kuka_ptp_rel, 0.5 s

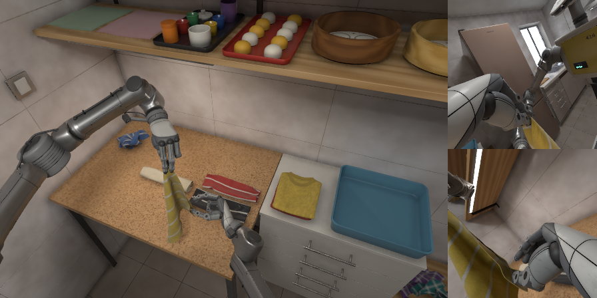R joints 34 40 -55 90 -6 20 132, 631 -11 989, -19 97 -12, 96 21 20, 23, tips 15 31 134, 26 71 136, 7 70 135, -11 43 71. L joints 84 39 -50 68 149 -96 -59, 596 34 1207, -41 -30 -86, 45 76 -48, 0, tips 17 -43 136, 26 -51 135, 8 -53 136, -11 -47 60. Torso joints 750. Base. Camera 176 -370 1806, 64 33 -69, 41 -91 -5

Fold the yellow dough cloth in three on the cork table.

R: PTP_REL {A1 0.04, A2 -0.77, A3 -0.19, A4 0.22, A5 -0.15, A6 -0.89, A7 -0.26}
R: GRIP(23.2)
